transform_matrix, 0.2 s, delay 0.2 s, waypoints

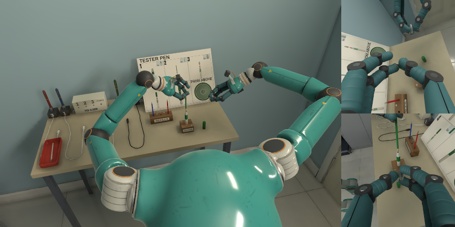R 547 -185 187, 14 80 -58, 99 -17 0, 1, tips 0 -8 146, 12 11 148, -12 8 146. L 567 -59 235, 32 -76 -56, -86 2 -51, 3, tips 0 9 145, 12 -17 147, -12 -5 144. Base. Camera -361 136 863, 78 -10 -62, -17 -98 -6
right matrix: 0.095 0.985 0.141 0.547 0.572 -0.170 0.802 -0.185 0.815 0.005 -0.580 0.187; gripper: 0.001; thumb: 0.000 -0.008 0.146; index: 0.012 0.011 0.148; middle: -0.012 0.008 0.146
left matrix: -0.402 -0.858 0.319 0.567 -0.645 0.018 -0.764 -0.059 0.650 -0.513 -0.561 0.235; gripper: 0.003; thumb: 0.000 0.009 0.145; index: 0.012 -0.017 0.147; middle: -0.012 -0.005 0.144
base: 0.000 0.000 0.000

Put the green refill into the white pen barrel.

right matrix: 0.095 0.985 0.141 0.547 0.572 -0.170 0.802 -0.185 0.815 0.005 -0.580 0.188; gripper: 0.000; thumb: 0.000 -0.006 0.145; index: 0.012 0.010 0.147; middle: -0.012 0.006 0.146
left matrix: -0.402 -0.858 0.319 0.567 -0.645 0.018 -0.764 -0.059 0.650 -0.513 -0.561 0.228; gripper: 0.000; thumb: 0.000 0.008 0.145; middle: -0.012 -0.001 0.143
base: 0.000 0.001 0.000
